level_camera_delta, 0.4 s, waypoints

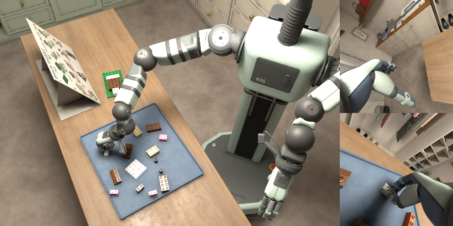R -261 1252 698, -1 100 1, -99 -1 10, 11, tips 12 26 104, 20 49 105, 5 50 105, -9 34 53. L 269 890 345, 0 100 0, 41 0 91, 81, tips 13 10 103, 18 -89 104, 3 -89 105, -11 -90 102. Base. Camera 1280, 0 82 58, 100 0 0

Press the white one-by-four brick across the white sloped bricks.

R500488501500500500489t502519493i498491497m500492496r500500497 L500500500500500500500 B500500500
